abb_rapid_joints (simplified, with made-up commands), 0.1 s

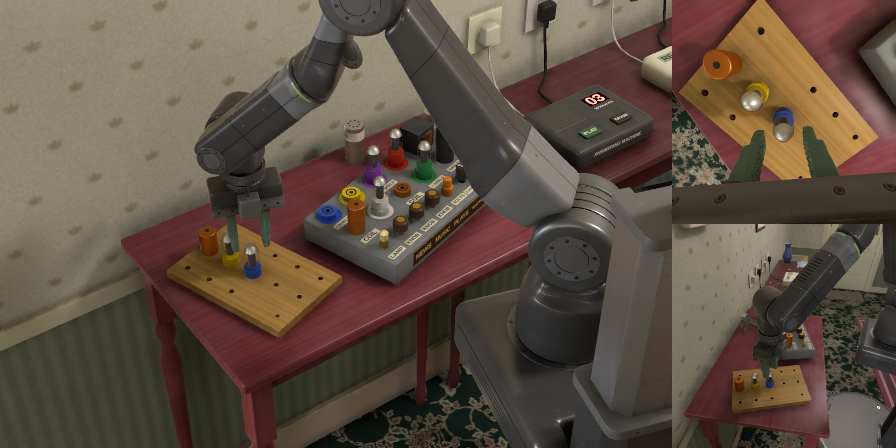R joints -55 48 86 0 46 58, 407 383 887, 0 0 -100, -5 -100 0, 38. Torso joints 494. Camera -954 607 2025, 75 -20 -63, -28 -96 -3
MoveAbsJ [-55.1,48.3,85.9,0.0,45.7,57.7], v10, fine, tool0;
g_MoveTo 38.2;
Set_torso [494.2];

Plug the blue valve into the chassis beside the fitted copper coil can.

MoveAbsJ [-55.0,51.2,86.2,0.0,42.5,57.7], v150, fine, tool0;
